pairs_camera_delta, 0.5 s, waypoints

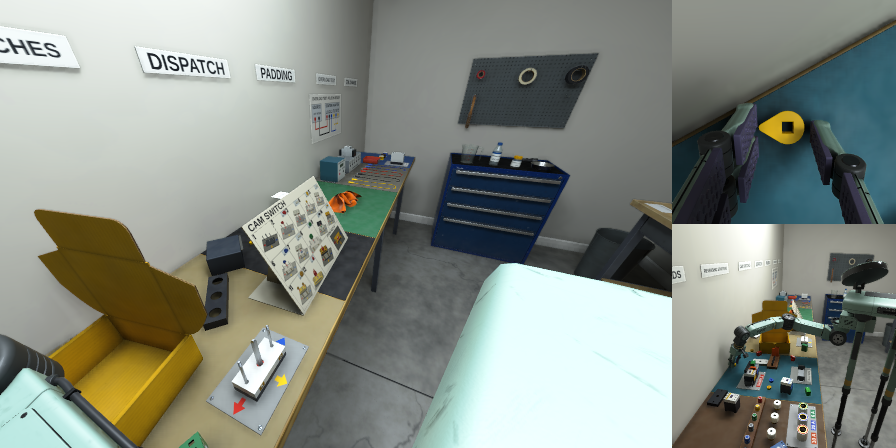R -749 418 268, -22 67 71, 78 -31 54, 39. Base. Camera 525, 0 -87 -50

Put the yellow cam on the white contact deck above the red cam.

position x=+0 y=+2 z=+1 rotation rx=+0.0 ry=+0.0 rz=+0.1 grip=-11 | base forward=+0 left=+0 turn_left=+0.0
